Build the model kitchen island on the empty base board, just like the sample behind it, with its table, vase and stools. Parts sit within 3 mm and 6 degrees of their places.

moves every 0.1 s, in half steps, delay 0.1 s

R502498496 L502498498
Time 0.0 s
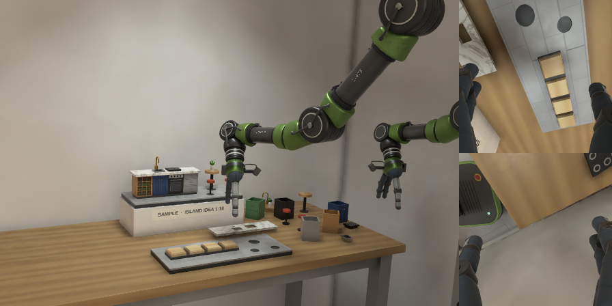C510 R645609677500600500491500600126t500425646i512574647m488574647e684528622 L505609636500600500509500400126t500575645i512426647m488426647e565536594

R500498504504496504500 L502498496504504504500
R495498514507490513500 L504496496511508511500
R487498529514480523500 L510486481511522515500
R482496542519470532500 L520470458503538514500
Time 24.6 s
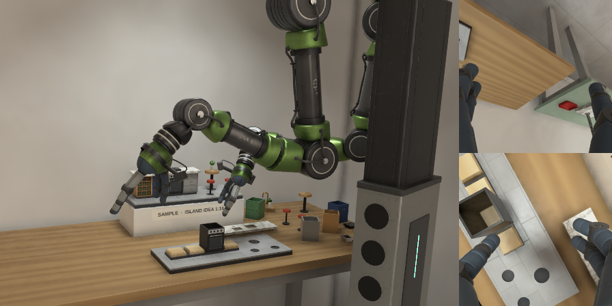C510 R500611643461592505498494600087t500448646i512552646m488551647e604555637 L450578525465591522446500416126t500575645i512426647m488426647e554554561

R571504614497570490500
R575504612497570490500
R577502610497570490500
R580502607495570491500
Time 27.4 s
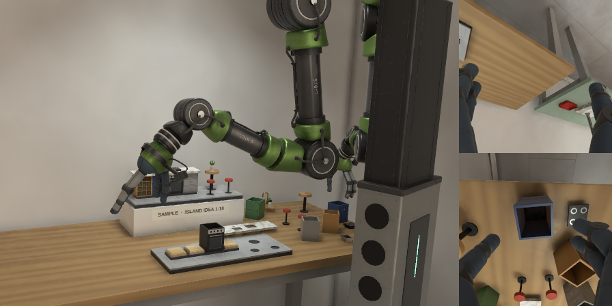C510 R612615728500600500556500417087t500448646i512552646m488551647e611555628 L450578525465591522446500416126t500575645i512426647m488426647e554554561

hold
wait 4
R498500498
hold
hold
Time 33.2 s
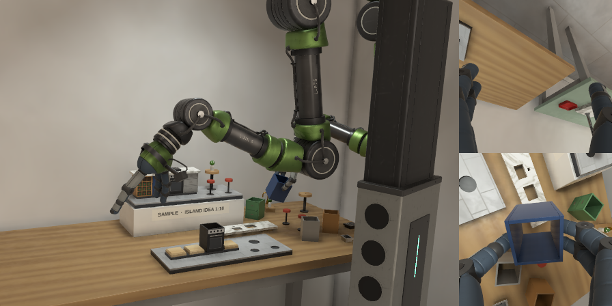C510 R547596672462588527478463590052t500466645i512535647m488535647e630553619 L450578525465591522446500416126t500575645i512426647m488426647e554554561

R439492444536418504500
R445494450536422504500
R463496466524444502500
R482498482
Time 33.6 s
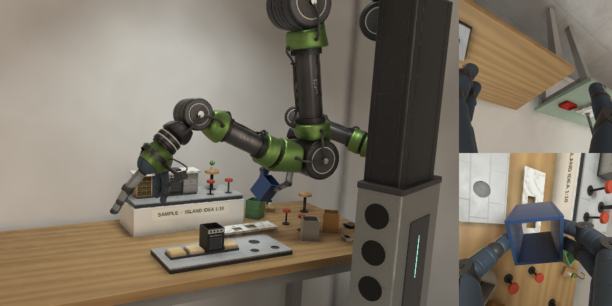C510 R536594663447582524442445561052t500466645i512535647m488535647e633553625 L450578525465591522446500416126t500575645i512426647m488426647e554554561

hold
hold
hold
R484496484512474499500
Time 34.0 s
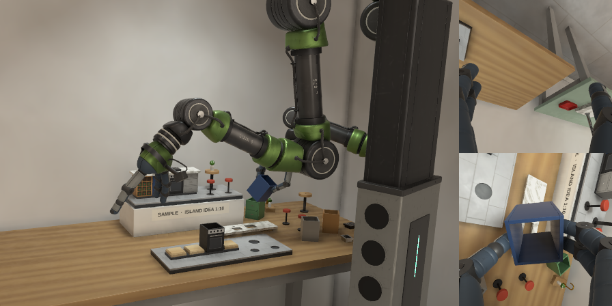C510 R535594662445581522438444554052t500466645i512535647m488535647e633553626 L450578525465591522446500416126t500575645i512426647m488426647e554554561

R463494470526446499500
R448492459537426496500
R446492456539420494500
R446492454539420492500
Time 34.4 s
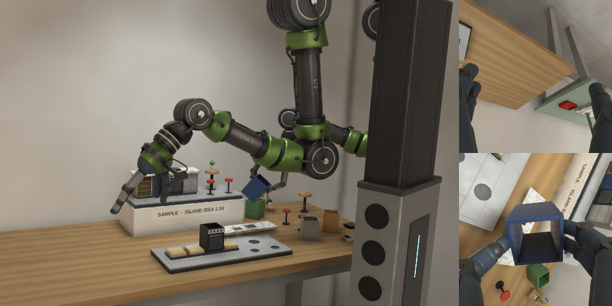C510 R528593657441579516425439525052t500466645i512535647m488535647e631554629 L450578525465591522446500416126t500575645i512426647m488426647e554554560

R446492454539420488500
R447492452540420486500
R447492452538422482500
R443490450536422478500
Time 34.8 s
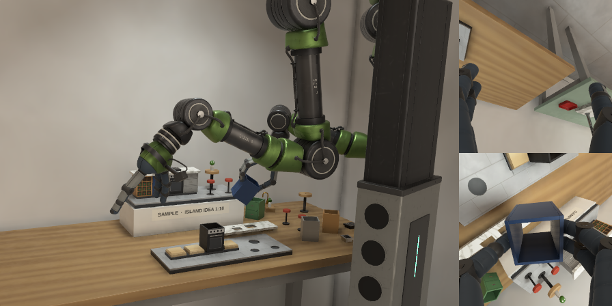C510 R519592649441581506421445473052t500466645i512535647m488535647e623555634 L450578525465591522446500416126t500575645i512426647m488426647e554554561

R439490448537422474500
R435488445535422471500
R431490443533422467500
R426488438530424463500
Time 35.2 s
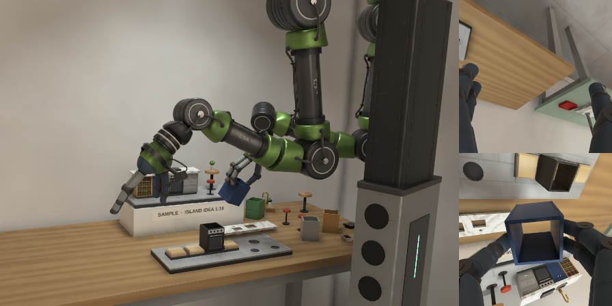C510 R508591640453588500437466430052t500466645i512535647m488535647e609556635 L450578525465591522446500416126t500575645i512426647m488426647e554554561

R420490432526426458500
R415492427521428452500
R411496425517430447500t500521495i500480495
R409502424515428453500
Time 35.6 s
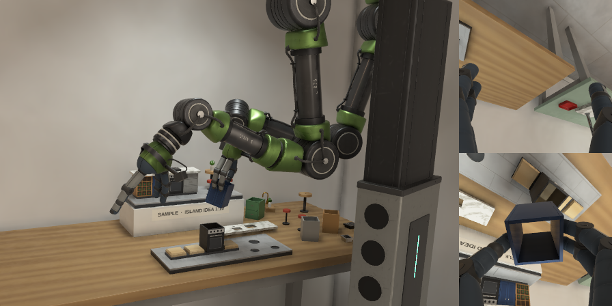C510 R495590628478598499469492405052t500466645i512535647m488535647e588552630 L450578525465591522446500416126t500575645i512426647m488426647e554554561

R411510425512424463500
R422526432506418479500
R438542441503416490500
R460566460500424500500
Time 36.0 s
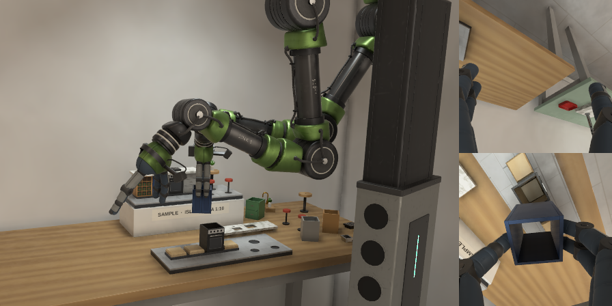C510 R480593616500600501513501401052t500466645i512535646m488535647e566543622 L449578525466591522446500416126t500575645i512426647m488426647e554554561

R476586475498438502500
R491598489498460504500
R498596496
R502580498
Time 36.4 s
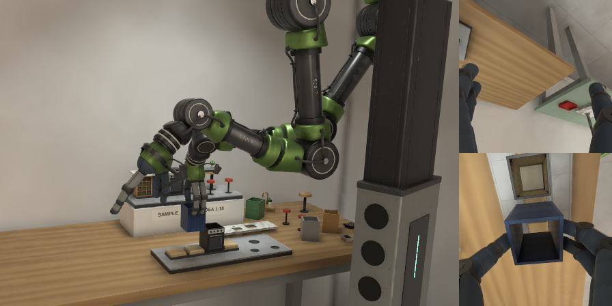C510 R475607612500600501545501411052t500466645i512535646m488535647e565542620 L450578525465591522446500416126t500575645i512426647m488426647e554554561

R504560500
R504534500
hold
hold
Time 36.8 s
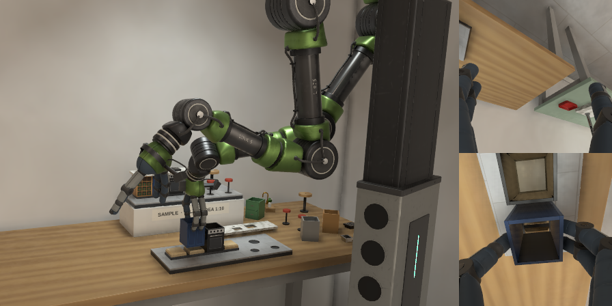C510 R475617611499600500546501411052t500466645i512535646m488535647e564541620 L450578525465591522446500416126t500575645i512426647m488426647e554554561

R504498500500500500500
hold
hold
R508504505
R511508507498500498500
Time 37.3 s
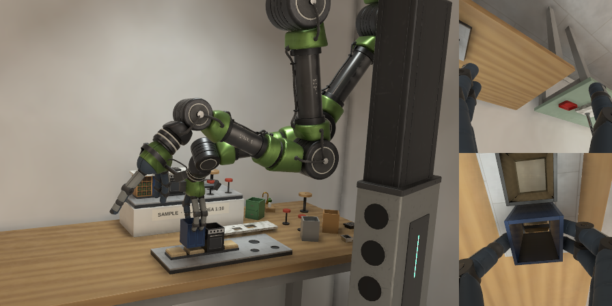C510 R475617611499600500546501411052t500466645i512535646m488535647e564541620 L450578525465591522446500416126t500575645i512426647m488426647e554554561

R513510509
R509510507
R508512503
R506512501
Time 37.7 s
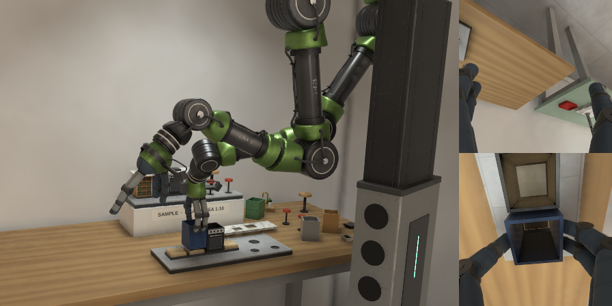C510 R476619613500600500546499411052t500466645i512535646m488535647e565542621 L450578525465591522446500416126t500575645i512426647m488426647e554554561

R504512500
R502512500
R502512500
R502510500
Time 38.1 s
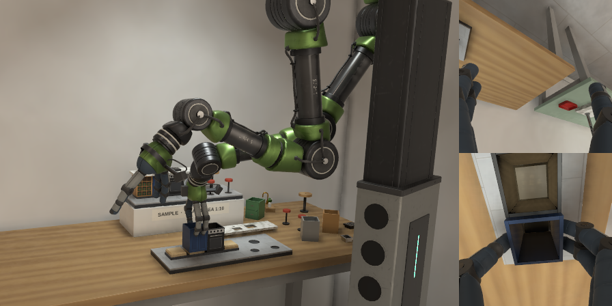C510 R477621613501600500546499411052t500466645i512535646m488535647e564541621 L450578525465591522446500416126t500575645i512426647m488426647e554554561

R504508500
hold
hold
hold
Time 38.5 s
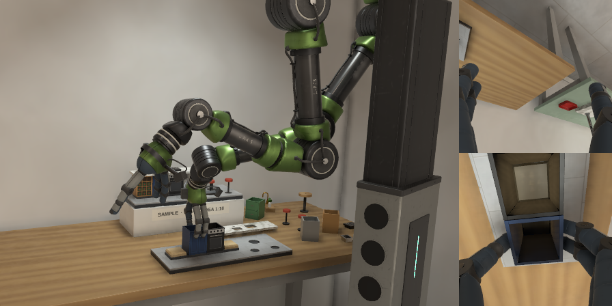C510 R477623613501600500546499411052t500466645i512535646m488535647e564541621 L450578525465591522446500416126t500575645i512426647m488426647e554554561

hold
hold
R504498500
R506498501
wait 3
Rt500511498i500490498m500490498
R504500500500500498500t500501500i500499500m500500501
Rt500499500i500502500m500502500
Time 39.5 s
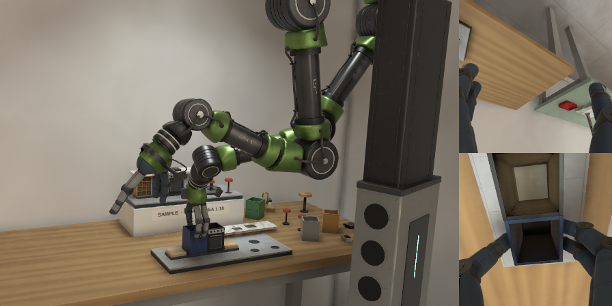C510 R477623613500600500546499411052t500466645i512535646m488535647e564541621 L450578525465591522446500416126t500575645i512426647m488426647e554554561

R504500500500500500500t500498500i500503500m500503500
Rt500497500i500504500m500504500
R502496500t500492500i500507500m500507500
R502478500t500484500i500514500m500514500
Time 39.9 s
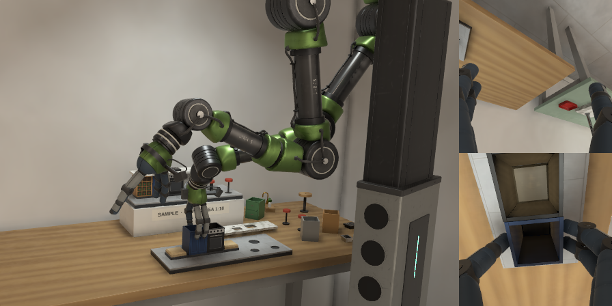C510 R477623613501600500546499411058t500463645i512538646m488538647e564541621 L450578525465591522446500416126t500575645i512426647m488426647e554554561

R502462500t500487500i500512500
R512450505500502500500i500508500m500508499
R523450512500504500500t500497500
R550462527500508500500
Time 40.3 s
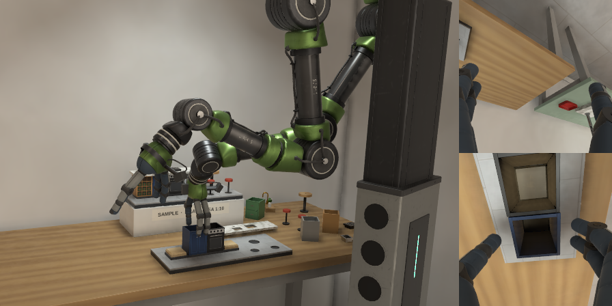C510 R477618613501600500546499411085t500449645i512551647m488551647e566542621 L450578525465591522446500416126t500575645i512426647m488426647e554554561

R574476542500512500500
R603490559500516500500
R622498571500518500500
R633502576500520500500
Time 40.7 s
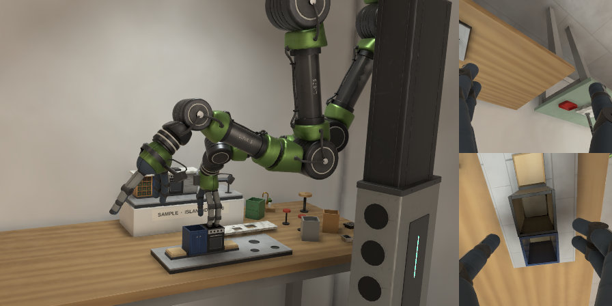C510 R488613619500600500541499409086t500448645i512551647m488552646e578549626 L450578525465591522446500416126t500575645i512426647m488426647e554554561

R635504578500520500500
R635502578500520500500
R635502578500520500500
R637502576502520498500
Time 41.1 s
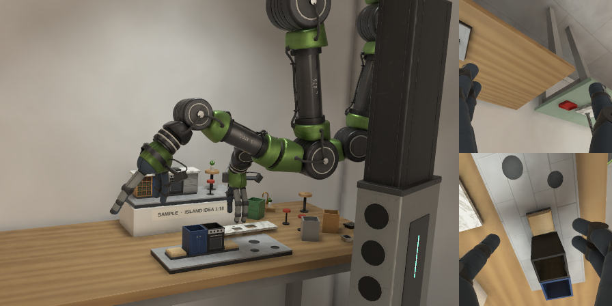C510 R510614632500600499530499405087t500448645i512551647m488552646e600555632 L450578525465591522446500416126t500575645i512426647m488426647e554554561

R637504576502520498500
R637504578502520498500
R637504578500520500500
R635502578500520500500
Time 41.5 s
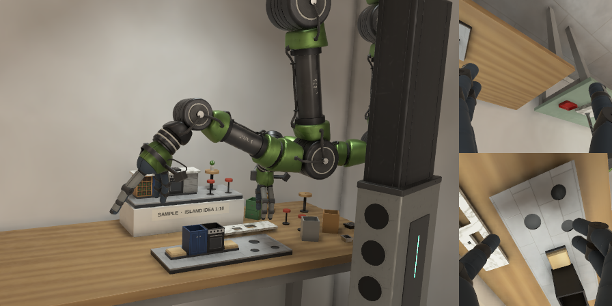C510 R533614646500600499518499402087t500448645i512551647m488552646e622555636 L450578525465591522446500416126t500575645i512426647m488426647e554554560

R633502576502520500500
R627502571502520498500
R622504567502518498500
R605502559502516498500
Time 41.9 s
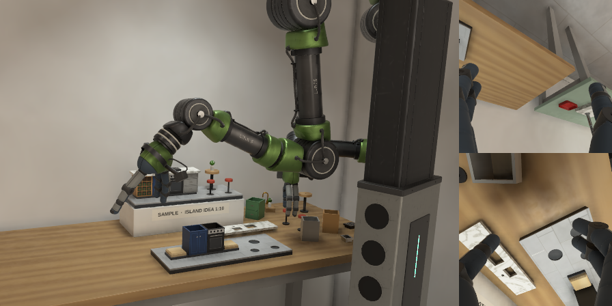C510 R556615659500600499506499400087t500448645i512551647m488552646e642551631 L450578525465591522446500416126t500575645i512426647m488426647e554554560

R588502549502514500500
R565500537502510500500
R548502527502506500500
R526500517502504500500
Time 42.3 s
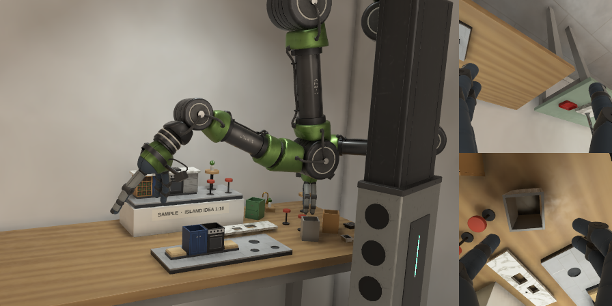C510 R572615668500600499498499400087t500448645i512551647m488552646e651546620 L450578525465591522446500416126t500575645i512426647m488426647e554554561

hold
R504500502
hold
hold
hold
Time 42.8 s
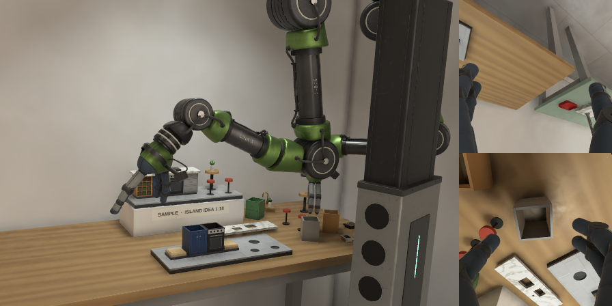C510 R575615670500600500496500400087t500448645i512551647m488552646e651545617 L450578525465591522446500416126t500575645i512426647m488426647e554554561

hold
R498500500
hold
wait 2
R502514500t500505500i500496500m500495500
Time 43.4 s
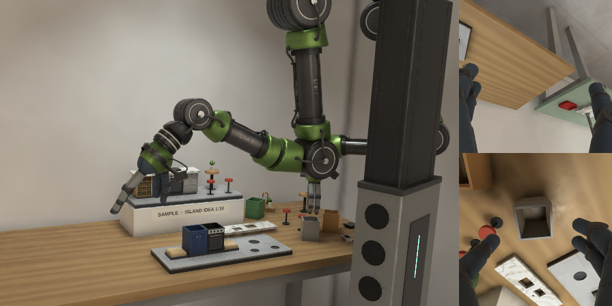C510 R575615670500600500496500400087t500448645i512551647m488552646e651545617 L450578525465591522446500416126t500575645i512426647m488426647e554554561

R502530502500498500500i500495500m500494500
R502546502t500505500m500494500
R502552504t500505500i500495500m500494500
R502548502t500505500i500495500m500494500
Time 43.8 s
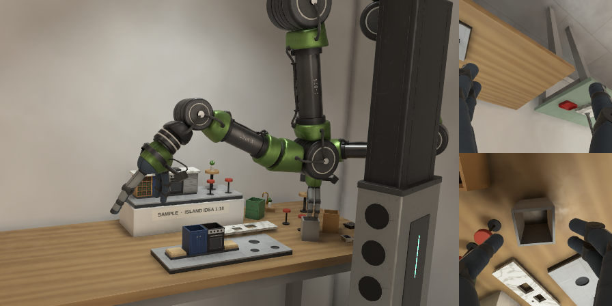C510 R575621670500600500497500400077t500453645i512547647m488546646e650546617 L450578525465591522446500416126t500575645i512426647m488426647e554554561

R502540500t500505500i500495500m500494500
R500532500500500500500t500505500i500495500m500495500
R500526500t500505500i500495500m500495500
R500516500t500505500i500495500m500495500
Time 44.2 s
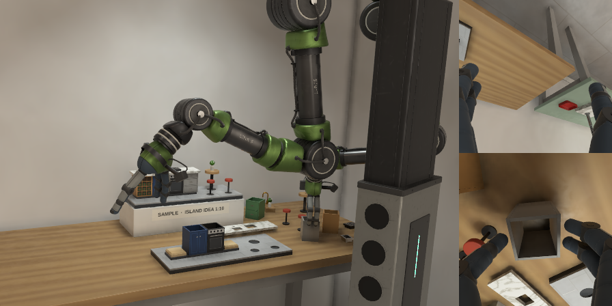C510 R575628670500600500497500400065t500458645i512541647m488540646e649546617 L450578525465591522446500416126t500575645i512426647m488426647e554554561

Rt500505500i500495500m500495500
Rt500505500i500495500m500495500
Rt500505500i500495500m500495500
R496488498500508500500t500499500i500495500m500501500
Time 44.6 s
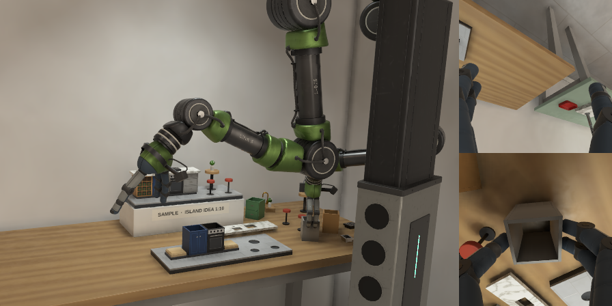C510 R575629670500600500497500400055t500463645i512536647m488536646e648547618 L450578525465591522446500416126t500575645i512426647m488426647e554554561

R489476493500518500500t500504500i500497500m500497500
R472468483500536500500t500514497i500491498m500491498
R455468471500554500500t500523494i500486497m500484497
R436472459500570500500t500523494i500483497m500483497
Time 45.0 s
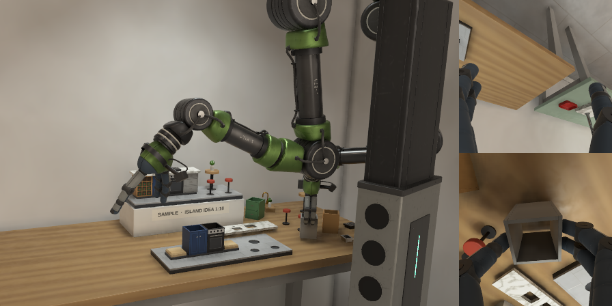C510 R572625669500600500484500401053t500465645i512535647m488535646e648547620 L450578525465591522446500416126t500575645i512426647m488426647e554554561

R422476452500582500500t500522494i500482496m500481496
R415480447500586504500i500481496
R411482445497586510500
R413484443496582524500
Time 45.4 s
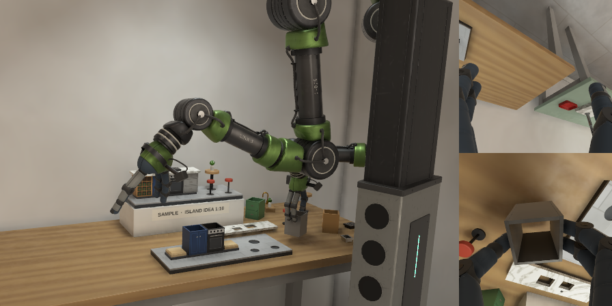C510 R559622661498600501441500419052t500466645i512535647m488535646e635553630 L450578525465591522446500416126t500575645i512426647m488426647e554554561

R415484443492578537500
R421486446490576543500
R427486448486576543500
R432488453480580536500
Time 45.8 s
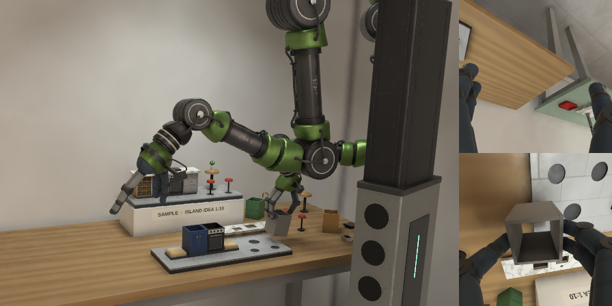C510 R544619651479598502413482454052t500466645i512535647m488535646e626555633 L450578525465591522446500416126t500575645i512426647m488426647e554554561

R434488455477582530500
R434488459474584521500
R436488459470584515500
R436488459469584505500
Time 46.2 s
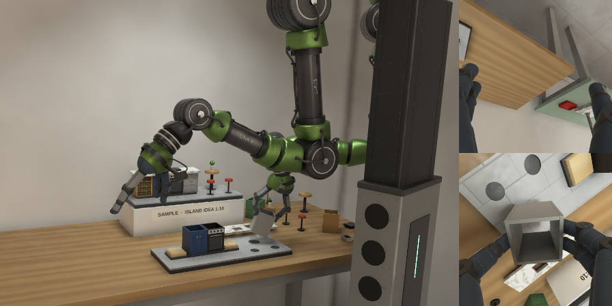C510 R532617644464593504407464503052t500466645i512535647m488535646e622555634 L450578525465591522446500416126t500575645i512426647m488426647e554554561

R436488459468584497500
R432486459469582489500
R430486459472580479500
R426488456475574471500
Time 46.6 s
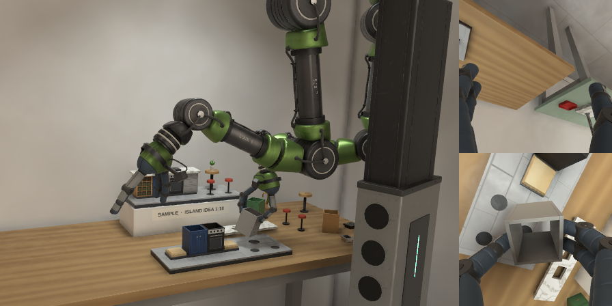C510 R521615637468595505420471552052t500466645i512535647m488535646e612556635 L450578525465591522446500416126t500575645i512426647m488426647e554554560

R426492456478566464500
R432500459484554458500
R441506466490540459500
R460512476495530471500
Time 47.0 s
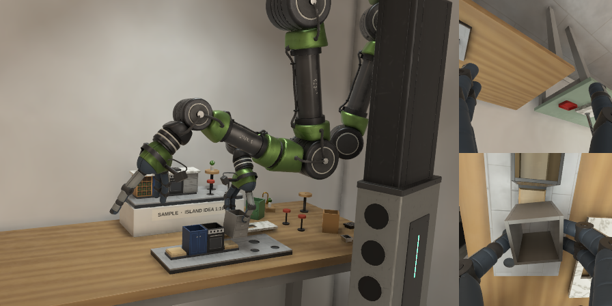C510 R508615629491600502442494581052t500466645i512535647m488535646e592553636 L450578525465591522446500416126t500575645i512426647m488426647e554554561

R479516486497524486500
R495512493498516498500
hold
hold
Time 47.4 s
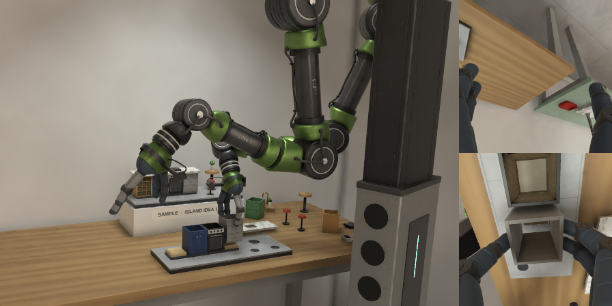C510 R504617627501600500453500588052t500466645i512535647m488535646e581550637 L450578525465591522446500416126t500575645i512426647m488426647e554554561

hold
hold
R496504498502500500500
R492508495
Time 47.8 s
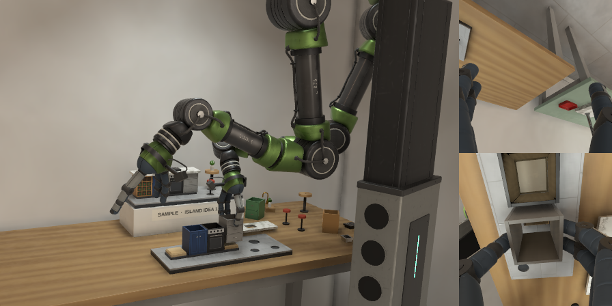C510 R504617627500600500453500588052t500466645i512535647m488535646e581550637 L450578525465591522446500416126t500575645i512426647m488426647e554554561

R493510493504502498500
R494510495
R498512498
R502512498
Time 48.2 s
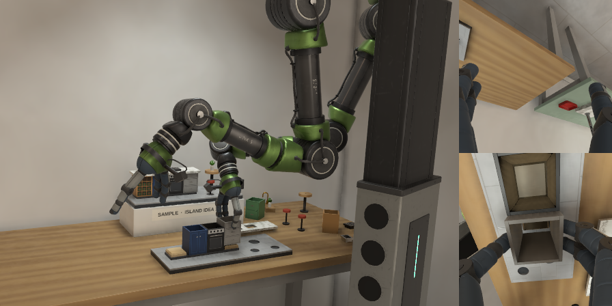C510 R503619626501600502454499589052t500466645i512535647m488535646e579550636 L450578525465591522446500416126t500575645i512426647m488426647e554554561

R502512500
R502512500
R502514500
R504512500
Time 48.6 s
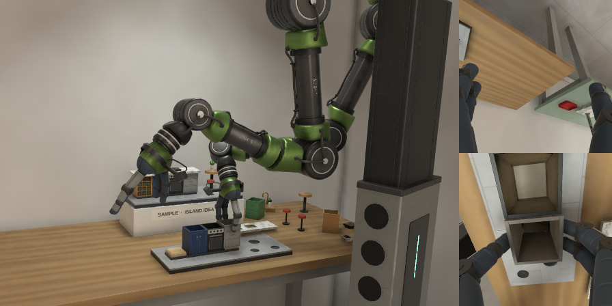C510 R502622626501600502454499589052t500466645i512535647m488535646e579549636 L450578525465591522446500416126t500575645i512426647m488426647e554554561

hold
hold
R502502500
hold
hold
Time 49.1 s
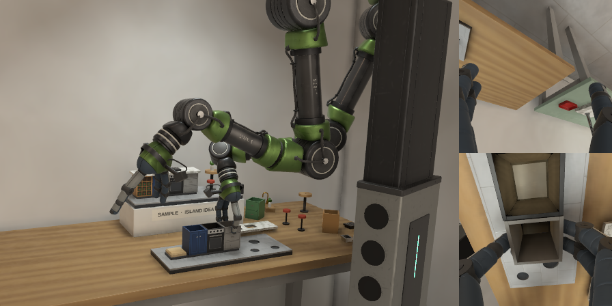C510 R503623626501600502454499589052t500466645i512535647m488535646e578549636 L450578525465591522446500416126t500575645i512426647m488426647e554554561

R502500500
Rt500511498i500490498m500490498
R502500500500500502500t500501500i500500501m500500501
Rt500499500i500502500m500502500
Rt500498500i500503500m500503500
R502500500500500500500t500497500i500504500m500504500
Rt500492500i500507500m500507500
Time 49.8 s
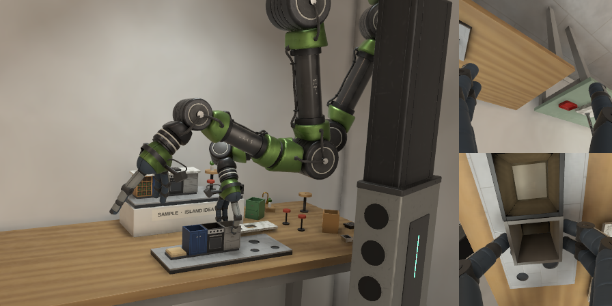C510 R503623626500600502454498589056t500463645i512537647m488537647e579550637 L450578525465591522446500416126t500575645i512426647m488426647e554554561

R502490500t500484500i500513500m500514500
R504472500t500487501m500511500
R510456503500504500500m500508500
R519448510500512498500
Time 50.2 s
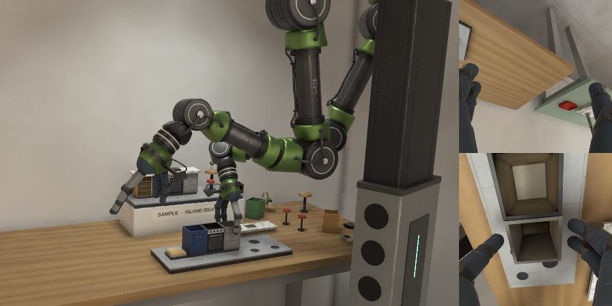C510 R502622626501600502454498589081t500450645i512548647m488548647e579550636 L450578525465591522446500416126t500575645i512426647m488426647e554554561

R538456526500526496500
R562470544500542496500
R584486561501556494500i500501500
R601496573501566492500
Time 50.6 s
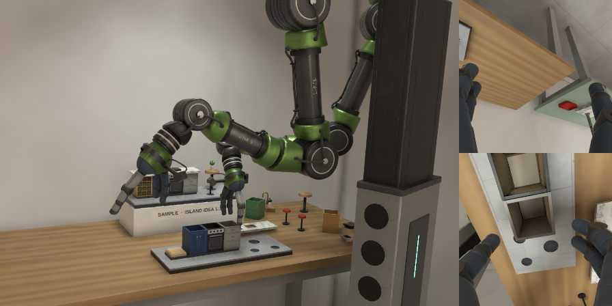C510 R507614630502600502466499594086t500448646i512551647m488551647e586552637 L450578525465591522446500416126t500575645i512426647m488426647e554554561

R611500580501572492500
R614502582501574492500
R614502582499576492500
R614502582499576492500
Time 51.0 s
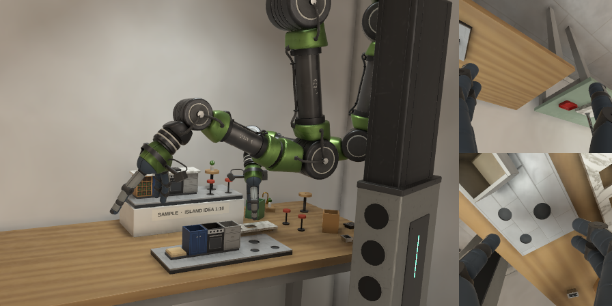C510 R525614643507600500506500600086t500448646i512551647m488551647e605555637 L450578525465591522446500416126t500575645i512426647m488426647e554554561

R614504582499576492500
R614504582499574492500
R614504582497574494500
R614504582497574494500
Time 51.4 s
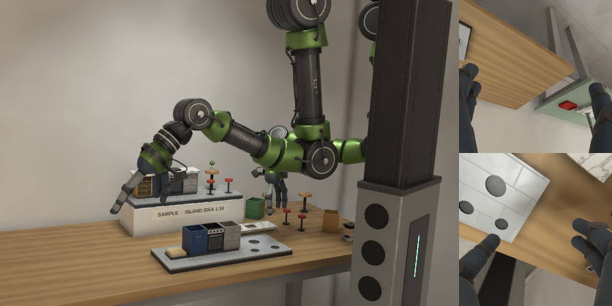C510 R544614657510599494549500587086t500448646i512551647m488551647e620555630 L450578525465591522446500416126t500575645i512426647m488426647e554554560

R616504584497576494500
R616504584495576493500
R616504584495576493500
R614504584494574495500
